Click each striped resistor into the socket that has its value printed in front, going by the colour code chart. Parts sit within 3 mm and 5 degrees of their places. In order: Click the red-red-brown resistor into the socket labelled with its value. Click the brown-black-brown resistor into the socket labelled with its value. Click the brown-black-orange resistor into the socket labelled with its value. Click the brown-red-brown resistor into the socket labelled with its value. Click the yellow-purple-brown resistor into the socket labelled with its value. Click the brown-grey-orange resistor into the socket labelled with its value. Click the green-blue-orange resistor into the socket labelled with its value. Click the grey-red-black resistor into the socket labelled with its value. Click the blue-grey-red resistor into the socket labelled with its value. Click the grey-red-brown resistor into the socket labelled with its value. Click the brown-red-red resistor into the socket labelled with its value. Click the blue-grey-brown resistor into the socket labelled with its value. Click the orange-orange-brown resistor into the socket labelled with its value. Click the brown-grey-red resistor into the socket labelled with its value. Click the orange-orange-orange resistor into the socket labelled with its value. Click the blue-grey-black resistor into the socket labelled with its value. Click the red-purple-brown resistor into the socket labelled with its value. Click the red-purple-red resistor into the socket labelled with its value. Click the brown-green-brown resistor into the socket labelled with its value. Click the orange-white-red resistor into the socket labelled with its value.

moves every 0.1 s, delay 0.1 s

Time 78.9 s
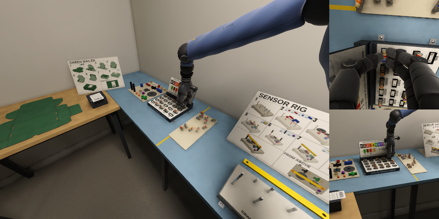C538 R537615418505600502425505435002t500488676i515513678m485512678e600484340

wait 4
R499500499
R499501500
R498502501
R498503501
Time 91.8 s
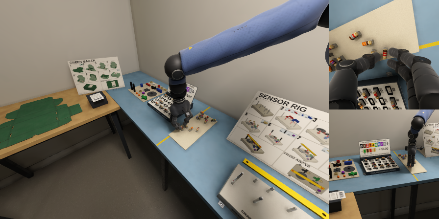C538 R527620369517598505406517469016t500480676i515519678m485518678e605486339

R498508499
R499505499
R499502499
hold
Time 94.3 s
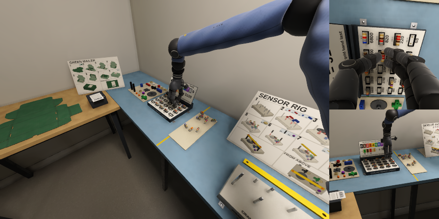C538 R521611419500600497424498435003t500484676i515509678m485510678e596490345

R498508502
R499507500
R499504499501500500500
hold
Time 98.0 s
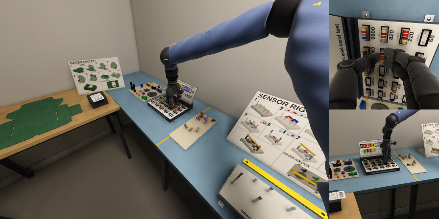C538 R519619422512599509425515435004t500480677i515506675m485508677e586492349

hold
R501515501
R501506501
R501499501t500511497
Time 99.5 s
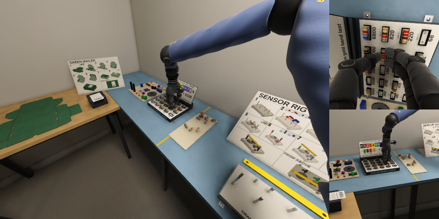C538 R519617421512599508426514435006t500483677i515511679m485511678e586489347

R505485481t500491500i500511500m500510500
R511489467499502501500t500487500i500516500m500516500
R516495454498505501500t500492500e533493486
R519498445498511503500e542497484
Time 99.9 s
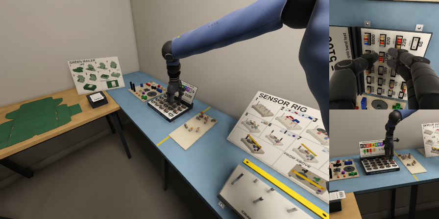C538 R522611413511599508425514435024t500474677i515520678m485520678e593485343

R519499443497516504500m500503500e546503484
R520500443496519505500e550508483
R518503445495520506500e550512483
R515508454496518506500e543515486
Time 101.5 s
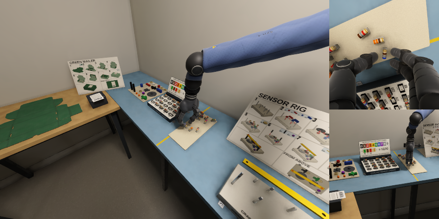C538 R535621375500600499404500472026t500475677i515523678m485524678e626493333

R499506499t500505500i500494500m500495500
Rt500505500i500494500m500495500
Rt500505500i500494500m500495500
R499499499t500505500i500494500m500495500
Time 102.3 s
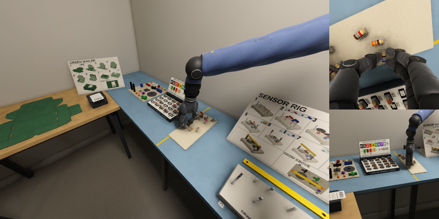C538 R535624375500600499404500472007t500484677i515512679m485515679e626496334

R498488500t500524488i500481491m500482492
R494480506500498500500e496488496
R489474514500495500500m500482492
R480474526500492500500i500481491
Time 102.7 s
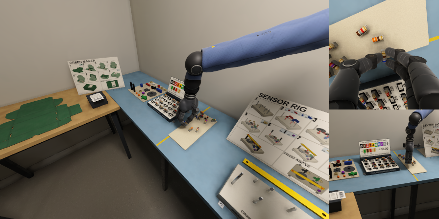C538 R533617378500600499405499468004t500486676i515511678m485514678e623491333

R473480536500490501500t500520490i500483492m500484493
R468488544500488501500t500515493i500487494m500488495e462497518
R466494547500487501500t500516493i500486494m500487495e456500521
R464497548500487501500e453503522
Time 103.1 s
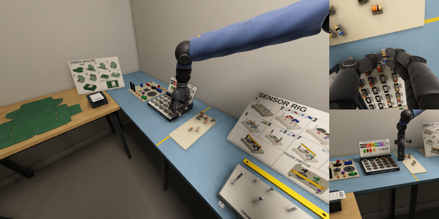C538 R522611393499600498411498455004t500486676i515511678m485514678e613489337

R465499547500488501500t500519491i500484493m500485494e452506521
R465500547501488501500t500521490i500482492m500483493e450508520
R465500547501489501500t500522489i500481491m500482492e448509518
R466499548501492500500e445511517
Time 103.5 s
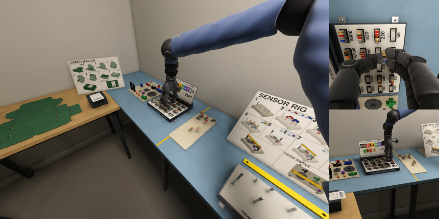C538 R508611413498600496420496440004t500486676i515511678m485514678e592490346

R466499548501496500500e443514516
R466500547e441517514
R468502543
R474505535
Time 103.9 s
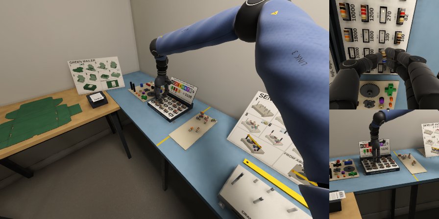C538 R492611436497600495424495435004t500486676i515511678m485514678e561496353

R481508526
R490510514
R496508505
R500504500t500520490i500483492m500484493
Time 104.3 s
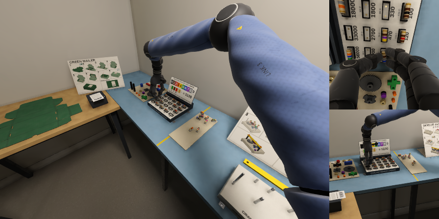C538 R487615443498600496424496435004t500486676i515511678m485514678e551502355

Rt500515493i500487494m500488495
hold
hold
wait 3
R500499499
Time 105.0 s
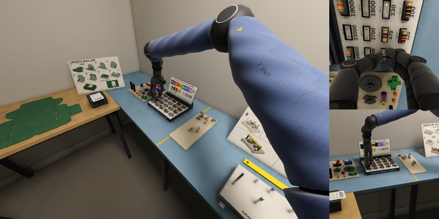C538 R487616443498600497424496435004t500486676i515511678m485514678e551502355

hold
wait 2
R499500499501506499500
R498501499501512499500
R497502500501509500500
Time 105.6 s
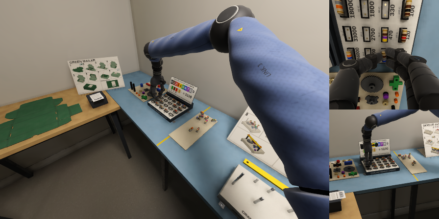C538 R487616443498600498419497442004t500486676i515511678m485514678e552504356

R498503501500503500500
R499504500
R499505498
R499508498
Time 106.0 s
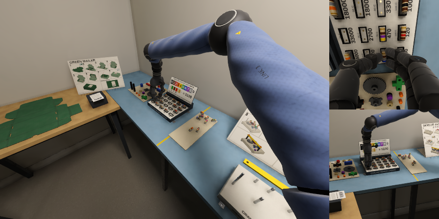C538 R487618444498600498417497444004t500486676i515511678m485514678e552505356

R499512498t500518492i500485494m500486494
R499516499t500520491i500483493m500484493
R499518499t500522489i500481492m500482493
R499518499
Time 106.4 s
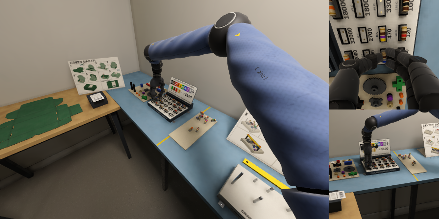C538 R487619445498600498417497444004t500486675i515511678m485514677e552506358

R499516499
R499510499
R499503498
R499498498
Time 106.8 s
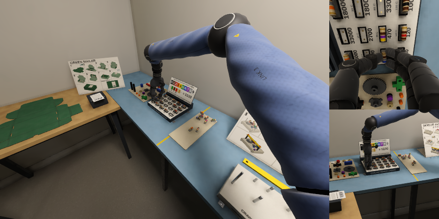C538 R487619444498600498417497444003t500486675i515511678m485514677e552506357

R499495498
R499495498
hold
hold
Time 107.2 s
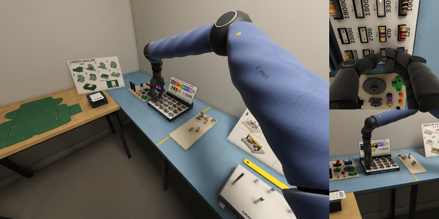C538 R487618443498600498417497444004t500486676i515511678m485513678e552505356

Rt500512495i500491496m500491496
Rt500501500i500501500m500501500
R500492499t500499500i500502500m500502500
R500487498t500498500i500503500m500503500
R504484492t500496500i500503500m500503500
R510485485500501500500t500489500i500513500m500510500e516486495
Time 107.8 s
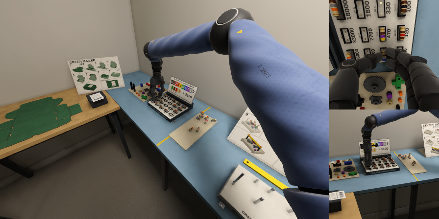C538 R487615443498600498417497444007t500485676i515513678m485515678e552504356

R518489474500504500500t500488500i500515500m500512500
R525495463500507500500t500490500
R531498457500515500500
R533499454500523499500
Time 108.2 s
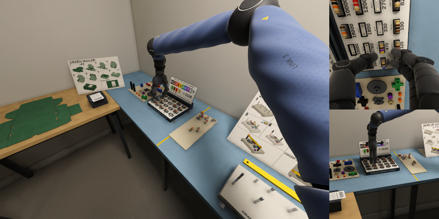C538 R496611431498600499413498451033t500471676i515527678m485527678e574496352

R533499452499528499500e558502491
R533500452499531499500e556504489
R533499452499532500500e550496484
R533500451498531500500e545491481
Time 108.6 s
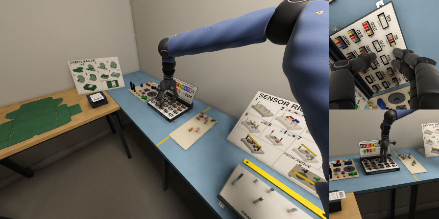C538 R508611414498600500401499485036t500470676i515529678m485528678e593496348

R533499452498531499500e544495481
R533500452499532499500e546503482
R533500452499532499500e545504480
R533500452498531499500e538491475
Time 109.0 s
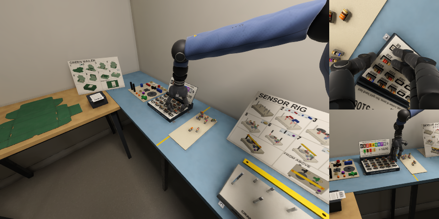C538 R522611394499600501405499531036t500470676i515529678m485528678e613493340

R532501454498531499500e534491475
R529502457498530499500e535500478
R524507465498526500500e530510485
R518512474499520500500
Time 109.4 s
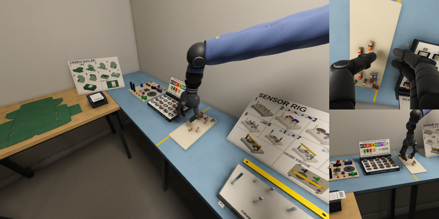C538 R536612375500600501428499569036t500470676i515529678m485528678e629491329

R510513486499512499500
R503510494
hold
hold
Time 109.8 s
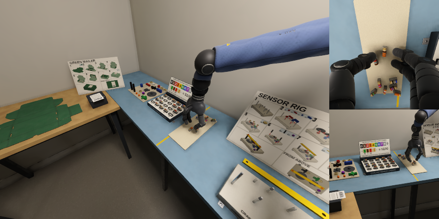C538 R541617368500600500443500582036t500470676i515529678m485528678e635495327

R499499499500500500500
hold
R499500499t500504500i500495500m500496500
R498503500i500494500m500495500
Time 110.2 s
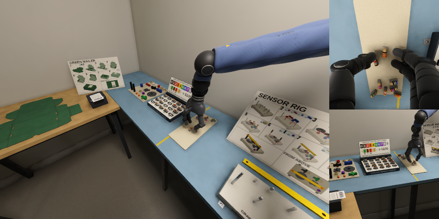C538 R541617368500600499443500582036t500470676i515529678m485528678e635495327

R498508500t500504500i500494500m500495500
R498512500t500504500i500494500m500495500
R499514499t500504500i500494500m500495500
R499511499t500504500i500494499m500495500
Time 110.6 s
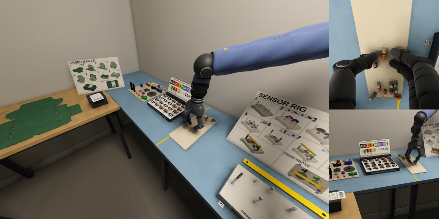C538 R541621368500600499443501582025t500475676i515522678m485523678e635497329

R499506499t500504500i500494499m500495500
R499502499t500504500i500494500m500495500e501501500
Rt500504500m500495500
Rt500504500i500496500m500495500
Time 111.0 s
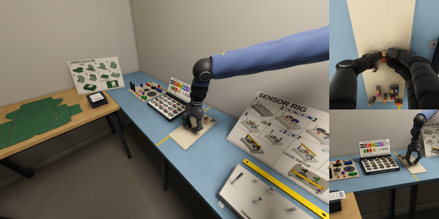C538 R541625368500600499443501582013t500480676i515515678m485517678e635499330

Rt500504500i500495500m500495500
Rt500499500i500494500m500498500
R499498500t500507497i500494497m500494497
R499493499t500517492i500488494m500488494
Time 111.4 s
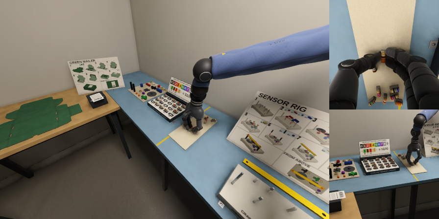C538 R541625368500600499443500582008t500482677i515511679m485513679e635499330

R498487500500499500500t500525488i500484491m500483491
R495480505500494500500t500523489m500484493
R491475511500488500500i500483492m500483493
R485475521500480500500e483483503
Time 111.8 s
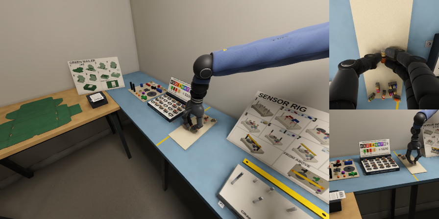C538 R540619370500600499438500579004t500484676i515511678m485512677e633495329

R479479529500473500500e475484508
R475487535500469500500e470490514
R473494538501468501500e469495516
R473498539501468501500e466496517
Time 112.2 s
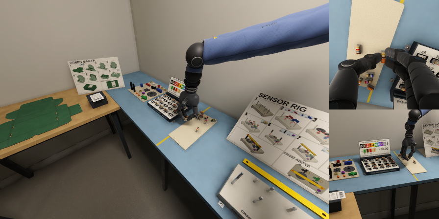C538 R531612383499600499412500548004t500484676i515510678m485512678e620489334

R473499538501468501500e464498517
R472499539501468501500e463499517
R473499538501468501500e462499516
R473499538501468501500e459498515
